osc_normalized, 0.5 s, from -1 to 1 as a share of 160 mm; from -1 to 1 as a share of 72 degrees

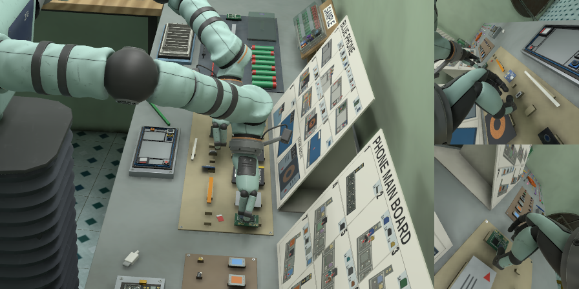R 589 -232 27, 0 1 -100, -5 -100 -1, 25, tips 13 13 90, 13 66 91, 5 36 62. L 526 9 29, 0 0 -100, 2 100 0, 3, tips 15 -28 91, 15 -51 92, 5 -37 63. Base. Camera 530 -1356 853, -1 86 -52, 100 4 5

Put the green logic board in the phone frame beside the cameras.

[0.000, 0.000, 0.000, 0.000, 0.000, 0.000, 0.36, 0.000, 0.000, 0.000, 0.000, 0.000, 0.000, 0.000, 0.000, 0.000, -0.058, 0.006, -0.076, 0.001, 0.001, 0.007, 0.93, 0.000, 0.000, 0.000, 0.000, 0.000, 0.000, 0.000, 0.000, 0.000, 0.000, 0.000, 0.000]
